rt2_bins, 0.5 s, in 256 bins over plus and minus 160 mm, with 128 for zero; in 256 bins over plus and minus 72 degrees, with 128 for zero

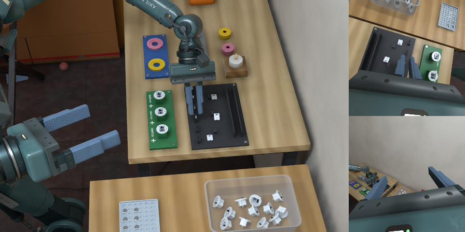R 401 -185 1280, 81 58 -7, 56 -74 37, 110. L 525 245 855, 12 -57 -82, -98 -22 1, 12. Base. Camera 592 -748 1946, -8 66 -75, 100 9 -3

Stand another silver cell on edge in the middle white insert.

0 128 128 128 128 128 128 0 129 128 123 128 128 125 227 128 128 128
